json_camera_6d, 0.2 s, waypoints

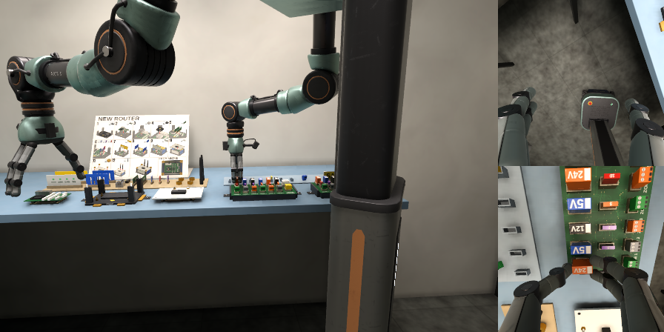R -44 41 1108, 2 98 21, 8 21 -97, 23, tips 0 -20 145, 12 21 146, -12 21 146. L -457 34 701, 1 98 21, 49 -19 85, 126, tips 0 75 145, 12 -74 147, -12 -74 147. Base. Camera 334, -1 -98 -21
{"right": {"position": [-0.044, 0.041, 1.108], "rotation": [0.997, -0.039, 0.072, 0.079, 0.208, -0.975], "gripper": 0.023, "thumb": [0.000, -0.020, 0.145], "index": [0.012, 0.021, 0.146], "middle": [-0.012, 0.021, 0.146]}, "left": {"position": [-0.457, 0.034, 0.701], "rotation": [-0.873, -0.093, 0.478, 0.487, -0.192, 0.852], "gripper": 0.126, "thumb": [0.000, 0.075, 0.145], "index": [0.012, -0.074, 0.147], "middle": [-0.012, -0.074, 0.147]}, "base": [0.000, 0.000, 0.000]}

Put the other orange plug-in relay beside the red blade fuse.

{"right": {"position": [-0.045, 0.042, 1.109], "rotation": [0.997, -0.038, 0.072, 0.079, 0.208, -0.975], "gripper": 0.009, "thumb": [0.000, -0.017, 0.144], "index": [0.012, 0.019, 0.146], "middle": [-0.012, 0.018, 0.146]}, "left": {"position": [-0.457, 0.034, 0.702], "rotation": [-0.873, -0.094, 0.478, 0.487, -0.192, 0.852], "gripper": 0.126, "thumb": [0.000, 0.075, 0.145], "index": [0.012, -0.074, 0.147], "middle": [-0.012, -0.074, 0.147]}, "base": [0.000, 0.000, 0.000]}
